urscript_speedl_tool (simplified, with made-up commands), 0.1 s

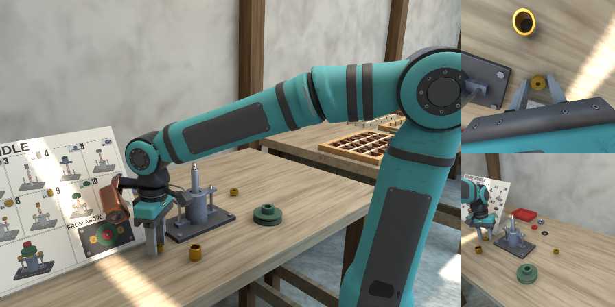R -172 469 768, 0 100 0, -23 0 -97, 37. Base. Camera 489, 0 31 95, 100 0 0

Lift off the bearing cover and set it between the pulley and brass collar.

speedl(in_tool([0.001, -0.002, -0.055, 0.00, 0.01, 0.09]), a=5)
rq_move(168)
set_base([0.000, 0.000, 0.00])
